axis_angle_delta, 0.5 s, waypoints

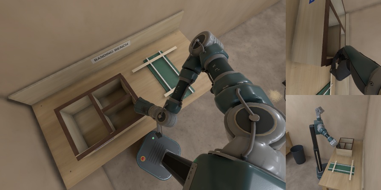R 341 -207 942, 24 -52 -82, 91 42 0, 0, tips 17 40 106, 20 51 107, 7 44 66, -10 41 59, -22 41 53. Base. Camera 275 -32 1645, 12 -30 -95, -88 -48 4

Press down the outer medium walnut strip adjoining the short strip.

position: -3.4 2.1 0.8; rotation: 0.02 0.29 0.96 2.2; thumb: 0.1 0.5 -0.3; index: 0.1 -0.6 -0.2; middle: 0.0 0.1 -0.3; ring: 0.0 0.1 -0.2; little: 0.0 0.1 -0.2
